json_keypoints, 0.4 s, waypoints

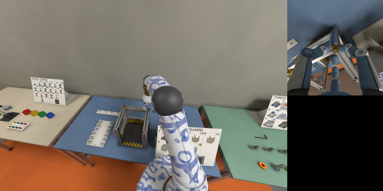R 527 210 262, -1 -1 -100, -86 -51 1, 23, tips 0 -19 146, 17 10 147, -16 10 147. Base. Camera 23 164 853, 73 12 -67, 16 -99 0
{"arm": {"points": [527.6, 211.3, 381.9, 544.9, 220.9, 261.6, 508.3, 199.4, 262.1], "thumb": [0.0, -19.1, 146.3], "index": [17.0, 9.6, 146.6], "middle": [-16.4, 9.9, 146.8]}, "base": [0.0, 0.0, 0.000]}

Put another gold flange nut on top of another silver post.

{"arm": {"points": [565.1, 199.8, 408.0, 578.7, 219.0, 287.6, 548.7, 178.9, 288.3], "thumb": [0.0, -23.1, 146.3], "index": [19.9, 11.6, 146.6], "middle": [-20.4, 11.9, 146.8]}, "base": [0.0, -0.1, 0.000]}
